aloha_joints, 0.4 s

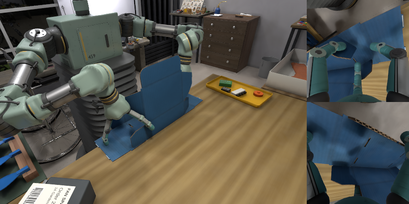R joints 67 41 -64 115 -132 108 130, 455 -121 36, 4 31 -95, 10 94 31, 142, tips 0 -101 134, 85 48 136, -84 48 137. L joints 78 45 -76 112 -123 103 124, 457 158 41, 0 -24 -97, 0 97 -24, 61, tips 0 39 146, 35 -18 145, -31 -18 145. Torso joints 265. Base. Camera 904 -401 485, -61 56 -56, 70 71 -5
[1.353, 0.778, -1.326, 1.956, -2.142, 1.797, 2.160, 0.43, 0.000, 0.039, 0.146, 0.035, -0.018, 0.145, -0.031, -0.018, 0.145, 1.167, 0.709, -1.109, 2.000, -2.303, 1.883, 2.273, 1.00, 0.000, -0.101, 0.134, 0.085, 0.048, 0.136, -0.084, 0.048, 0.137, 0.265, 0.000, 0.000, 0.000]

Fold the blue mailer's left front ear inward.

[1.448, 0.564, -1.426, 1.913, -2.245, 1.928, 2.281, 0.55, 0.000, 0.042, 0.146, 0.048, -0.030, 0.145, -0.037, -0.022, 0.147, 1.112, 0.725, -1.076, 1.997, -2.281, 1.828, 2.263, 1.00, 0.000, -0.093, 0.140, 0.084, 0.049, 0.136, -0.084, 0.050, 0.137, 0.264, 0.000, 0.000, 0.000]
